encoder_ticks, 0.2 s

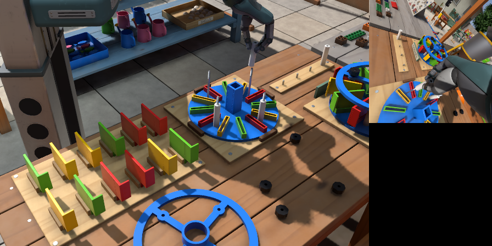R joints 14 28 131 -16 1, 519 -95 175, 0 1 -100, 97 -24 -1, 6, tips 16 35 125, 22 59 125, 4 54 125. Torso joints 724. Base. Camera 304 -1024 680, 3 77 -64, 100 -3 0
2202,2369,3535,1871,2056,6,16,35,125,22,59,125,4,54,125,724,0,0,2048

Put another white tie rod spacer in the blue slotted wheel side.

2202,2380,3538,1844,2053,0,15,45,122,21,54,124,5,48,122,724,0,0,2048
